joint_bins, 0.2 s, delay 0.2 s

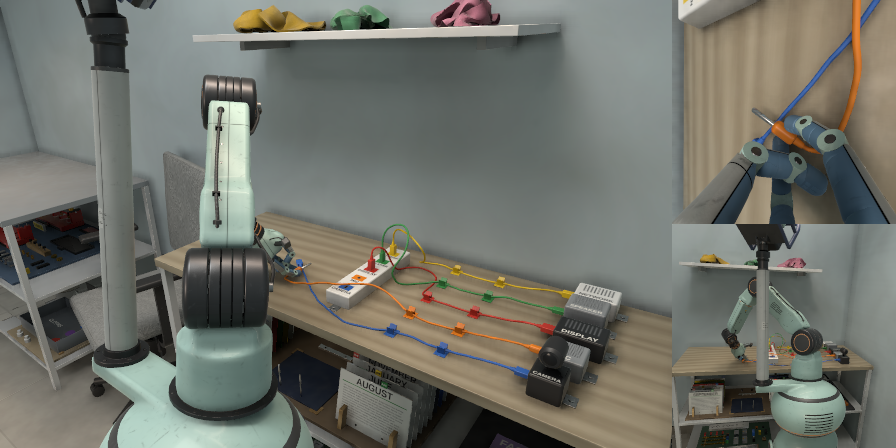R joints -49 40 106 106 -49 141, 425 293 20, 56 -33 -76, -66 39 -65, 20, tips 0 29 103, 12 2 150, -12 3 151. Torso joints 228. Base. Camera -431 -518 622, 73 57 -37, 60 -80 -3

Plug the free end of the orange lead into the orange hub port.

127 121 129 133 126 121 9 128 128 128 128 128 128 128 128 128 128 128 128 128
